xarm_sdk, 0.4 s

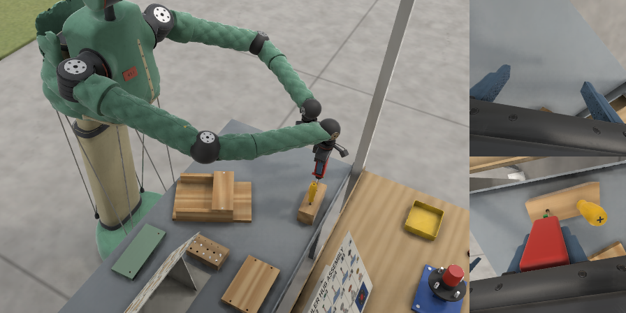R 940 173 220, 1 0 -100, 5 -100 0, 42. L 799 362 131, 0 0 -100, 88 48 0, 110. Base. Camera 1259 -1173 1612, -34 62 -71, 87 49 2
right.set_servo_cartesian([940.4, 173.2, 219.8, 179.8, -0.3, 2.9])
right.set_gripper_position(323)
left.set_servo_cartesian([799.0, 362.4, 131.5, -180.0, 0.1, 118.7])
left.set_gripper_position(850)
base.move(0.0, 0.0, 0.0)

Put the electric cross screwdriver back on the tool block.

right.set_servo_cartesian([939.2, 172.6, 190.1, 179.7, -0.3, 2.9])
right.set_gripper_position(247)
left.set_servo_cartesian([797.5, 362.2, 133.0, -180.0, 0.2, 118.7])
base.move(0.0, -0.1, 0.0)
